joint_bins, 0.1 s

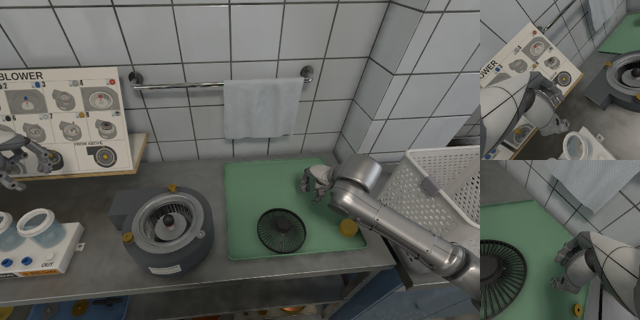R joints 17 49 -32 123 28 -73 40, 571 -275 76, 0 0 -100, 98 20 0, 32, tips 15 26 134, 26 75 135, 7 75 135, -11 43 71. L joints 37 107 -45 129 82 -38 26, 530 437 278, 0 0 -100, -94 34 0, 40, tips 14 -22 134, 25 -79 135, 7 -79 135, -11 -43 71. Torso joints 749. Base. Camera 136 -7 663, 72 -7 -69, -9 -100 0

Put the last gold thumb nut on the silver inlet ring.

121 134 135 125 131 135 126 79 128 128 128 128 128 128 128 128 128 128 128 128 128 128 128 128 128 128 128 100 128 128 128 128 128 128 128 128 128 128 128 128 128 128 128 128
